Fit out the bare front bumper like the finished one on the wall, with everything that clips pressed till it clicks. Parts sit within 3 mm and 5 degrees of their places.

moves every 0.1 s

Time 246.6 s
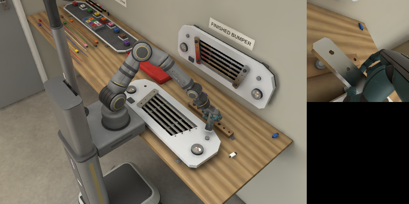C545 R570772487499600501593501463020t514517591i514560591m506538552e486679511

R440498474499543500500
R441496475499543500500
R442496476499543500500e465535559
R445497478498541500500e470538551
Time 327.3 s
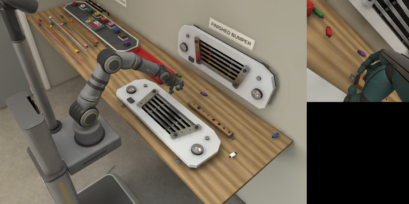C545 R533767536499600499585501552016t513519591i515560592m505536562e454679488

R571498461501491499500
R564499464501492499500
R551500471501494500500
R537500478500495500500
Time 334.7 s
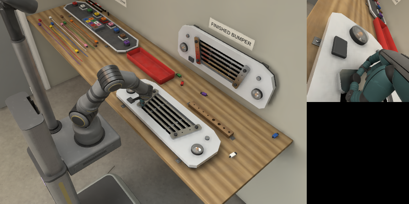C545 R482778526500600500485500599006t514525590i515551590m505538553e457675457

Rt501498500i500502500
R501499501t500497500i500502500
R501494501t500497500i500502500
R500489501
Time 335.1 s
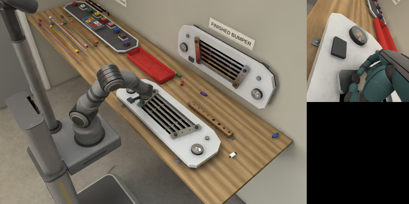C545 R482777526500600500485500599011t514522590i515553590m505538553e457675457

R498488504
R497491508i499502500m500499503
R496496511i499502501m500500505
R497499511t500501500i499502501m500500505
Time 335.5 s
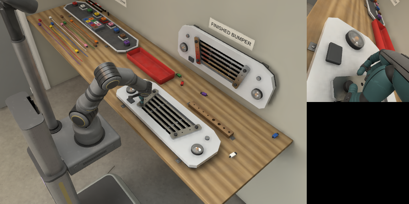C545 R481775529500600500485500599012t514521590i515555591m505537556e454673458

R498502508m500500505
R499504504i500501500m500500504
R500506502i500501500m500499504
R500506501
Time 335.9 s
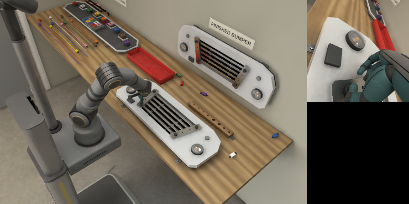C545 R481776530500600500485500599011t514523590i514557591m505536561e455674459

R500506500
R500508500t500499501
R500509501t500499502
R500511501
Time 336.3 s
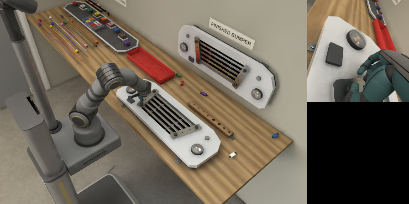C545 R481776530500600500486500599010t514524588i514557591m505536562e456674459

R500512501t501498503
R500513502t501497504
Rt501496505
Rt501496506
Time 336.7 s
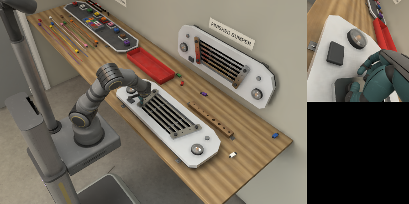C545 R481777529501600500486501599010t514524586i514557591m505536562e457674460

Rt501495507
Rt501495508
Rt501494508
hold
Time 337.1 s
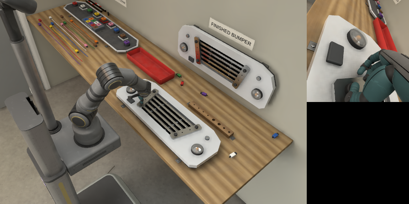C545 R481777530501600499486501599010t514524587i514557591m505536562e456674460

R500507502t502494508
R500498502t502493508
R498483499t501486508i499506500
R493465495t500478505i498512500
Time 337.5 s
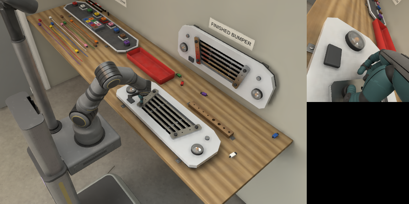C545 R480774530500600499485501599019t515516595i514559591m505536562e455673460

R487450488t499474504i498517505
R479444482t498485505i499518512
R475446479t498491508i500518512e398480543
R473449479t500492506i501515507
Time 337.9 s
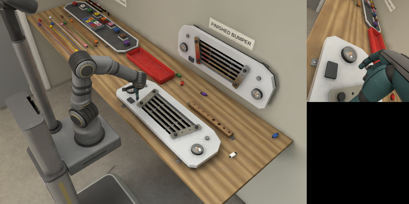C545 R474757524500600499486501599052t513495602i512583604m505536562e430664465

R475450482
R479456486t500496501
R485467489t499498500
R491481493
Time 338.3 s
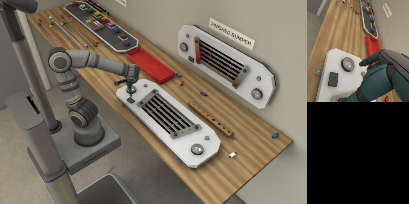C545 R468744520501600500486500599060t513490603i513589604m505536562e405667477

hold
hold
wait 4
R502500500
hold
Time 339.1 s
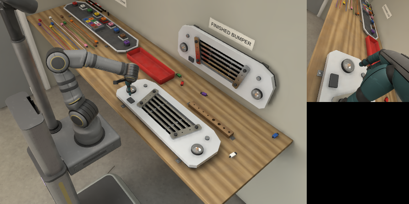C545 R467742519500600500486500599060t512490603i513589604m505536562e403668477

hold
hold
hold
hold
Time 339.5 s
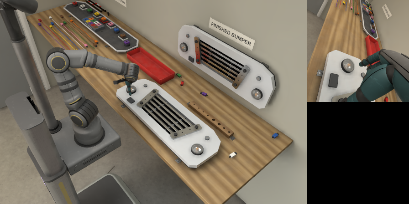C545 R467742519500600500486500599060t512490603i513589604m505536562e403668477

hold
hold
hold
hold
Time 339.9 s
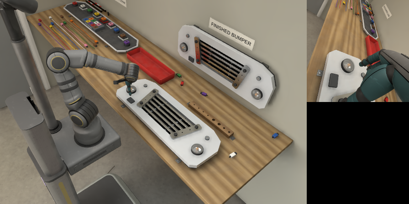C545 R467742519500600500486500599060t512490603i513589604m505536562e403668477

done
